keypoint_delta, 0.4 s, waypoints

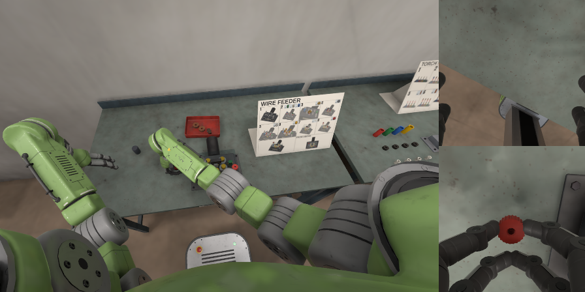R -205 771 345, -1 100 0, 97 1 23, 18, tips 18 -17 145, 18 17 145, -18 4 146, -18 -5 146. L -471 610 253, 0 100 0, 80 0 61, 126, tips 18 74 147, 18 -74 147, -18 -74 147, -18 74 147. Base. Head -8 58. Camera 825, 0 85 53, 100 0 0

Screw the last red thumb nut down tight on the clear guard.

R530405510520501496484501504t500533481i500454468m500455459r500545461 L500500500500500500500500500 B500500500 E499499
